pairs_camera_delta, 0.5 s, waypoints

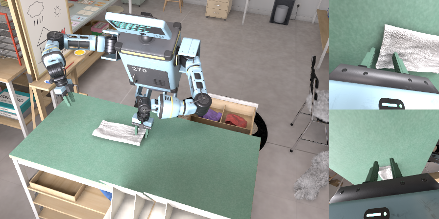R -533 -42 1744, 22 81 54, 30 -59 75, 32. L -130 138 1721, -12 77 63, -95 -27 14, 49. Base. Camera 2019, 4 -78 -63

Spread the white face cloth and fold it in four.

L: position x=-1 y=+7 z=+6
